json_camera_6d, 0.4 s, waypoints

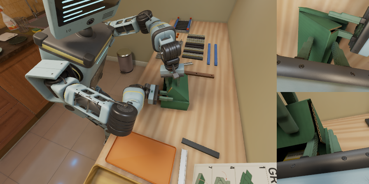R 181 26 727, 98 14 -15, -20 75 -63, 26. L 189 -41 713, 23 67 71, -95 1 30, 46. Base. Camera 677, -7 -66 -75
{"right": {"position": [0.181, 0.026, 0.727], "rotation": [-0.028, -0.652, -0.758, -0.204, 0.746, -0.634], "gripper": 0.026}, "left": {"position": [0.189, -0.041, 0.713], "rotation": [-0.194, 0.745, -0.639, -0.953, 0.011, 0.302], "gripper": 0.046}, "base": [0.000, 0.000, 0.000]}

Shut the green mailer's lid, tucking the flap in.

{"right": {"position": [0.130, 0.035, 0.731], "rotation": [-0.017, -0.644, -0.765, -0.205, 0.751, -0.628], "gripper": 0.060}, "left": {"position": [0.190, -0.039, 0.715], "rotation": [-0.204, 0.742, -0.639, -0.952, 0.002, 0.306], "gripper": 0.044}, "base": [-0.001, 0.000, 0.000]}
